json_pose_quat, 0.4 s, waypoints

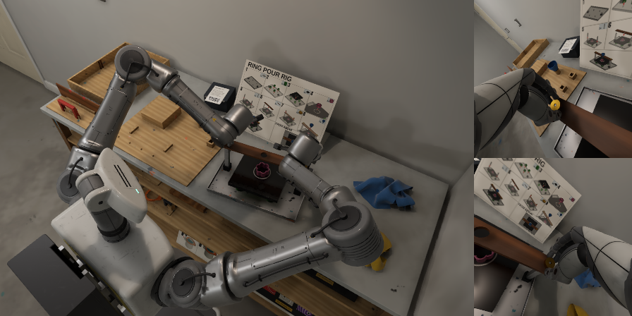R 666 -197 1041, 1 -1 -100, 99 16 0, 21, tips 16 32 134, 26 70 135, 7 69 135, -11 43 71. L 583 92 1042, 0 -1 -100, -31 -95 1, 21, tips 16 -32 134, 26 -70 136, 7 -70 135, -10 -43 71. Base. Camera -76 -501 2002, 49 41 -77, 63 -77 0
{"right": {"position": [0.666, -0.197, 1.041], "rotation": [0.005, 0.648, 0.762, -0.001], "gripper": 0.021, "thumb": [0.016, 0.032, 0.134], "index": [0.026, 0.070, 0.135], "middle": [0.007, 0.069, 0.135], "ring": [-0.011, 0.043, 0.071]}, "left": {"position": [0.583, 0.092, 1.042], "rotation": [0.003, 0.988, -0.157, 0.003], "gripper": 0.021, "thumb": [0.016, -0.032, 0.134], "index": [0.026, -0.070, 0.136], "middle": [0.007, -0.070, 0.135], "ring": [-0.010, -0.043, 0.071]}, "base": [0.000, 0.000, 0.000]}

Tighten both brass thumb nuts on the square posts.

{"right": {"position": [0.665, -0.195, 1.041], "rotation": [-0.001, 0.850, 0.527, 0.001], "gripper": 0.001, "thumb": [0.017, 0.053, 0.128], "index": [0.024, 0.060, 0.132], "middle": [0.006, 0.061, 0.132], "ring": [-0.011, 0.044, 0.066]}, "left": {"position": [0.583, 0.094, 1.042], "rotation": [0.001, 0.895, -0.446, -0.001], "gripper": 0.001, "thumb": [0.018, -0.056, 0.126], "index": [0.024, -0.057, 0.131], "middle": [0.006, -0.060, 0.131], "ring": [-0.010, -0.043, 0.066]}, "base": [0.000, 0.000, -0.001]}
